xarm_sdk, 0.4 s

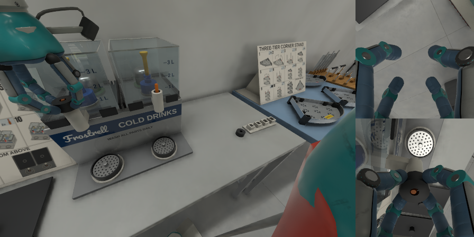R 426 -2 989, 3 -1 -100, -68 73 -3, 28, tips 0 -21 122, 21 0 123, 0 21 123, -21 0 122. L 272 429 943, 1 0 -100, 0 -100 0, 45, tips 0 30 123, 29 0 123, 0 -29 123, -29 0 123. Base. Head -38 40. Camera 143 -52 1107, 60 -47 -64, -62 -79 0
right.set_servo_cartesian([425.7, -1.9, 988.7, -178.4, 1.0, -137.3])
right.set_gripper_position(189)
right.move_thumb(0.0, -20.7, 122.3)
right.move_index(20.6, 0.0, 122.8)
right.move_middle(0.0, 20.8, 122.8)
right.move_ring(-20.9, 0.0, 122.3)
left.set_servo_cartesian([271.6, 428.5, 943.1, -179.9, -0.5, 0.0])
left.set_gripper_position(305)
left.move_thumb(0.0, 29.6, 123.2)
left.move_index(29.1, 0.0, 122.9)
left.move_middle(0.0, -29.1, 122.9)
left.move_ring(-29.1, 0.0, 122.9)
base.move(0.0, 0.0, 0.0)
head.move(-38.1, 39.9)

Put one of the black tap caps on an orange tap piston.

right.set_servo_cartesian([426.2, -2.0, 986.4, -178.4, 1.0, -137.3])
right.set_gripper_position(89)
right.move_thumb(0.0, -13.7, 120.2)
right.move_index(7.7, -1.0, 116.8)
right.move_middle(0.0, 7.7, 117.0)
right.move_ring(-9.7, -1.0, 118.1)
left.set_servo_cartesian([271.8, 428.4, 943.1, -179.9, -0.5, 0.0])
left.set_gripper_position(311)
left.move_index(29.7, 0.0, 122.6)
left.move_middle(0.0, -29.6, 122.6)
left.move_ring(-29.6, 0.0, 122.6)
base.move(0.2, -0.1, 0.0)
